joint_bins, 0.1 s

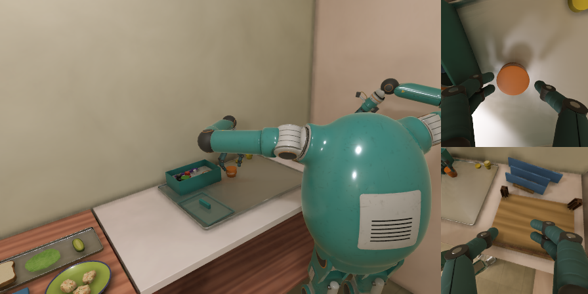R joints 68 82 -41 117 -82 62 -86, 476 -192 256, 41 49 -77, 76 -65 0, 53, tips 0 -36 145, 12 34 147, -12 35 147. L joints 54 76 -45 90 -95 88 -47, 463 423 61, 0 0 -100, 32 -95 0, 67, tips 0 43 145, 12 -41 147, -12 -41 147. Torso joints 486. Base. Camera -920 487 689, 94 -1 -35, -3 -100 -6

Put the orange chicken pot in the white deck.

128 128 128 128 128 128 128 108 128 128 128 128 128 128 128 128 128 127 128 128 128 127 127 128 135 128 128 128 128 128 128 128 128 128 128 128 128 128
